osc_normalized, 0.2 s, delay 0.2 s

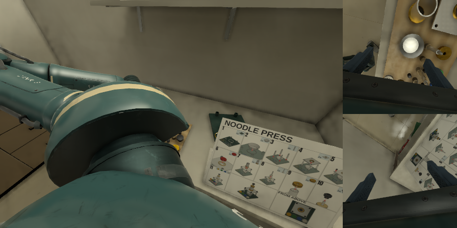R 405 -91 362, 0 0 -100, 0 100 0, 110. L 70 508 170, -11 13 -99, 74 68 1, 107. Base. Head 66 42. Camera 61 77 589, 30 69 -66, 92 -40 0

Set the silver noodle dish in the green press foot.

[0.000, 0.000, 0.000, 0.000, 0.000, 0.000, -1.00, 0.000, 0.000, 0.000, 0.000, 0.000, 0.000, -0.95, 0.010, -0.004, 0.000, 0.000, 0.000]
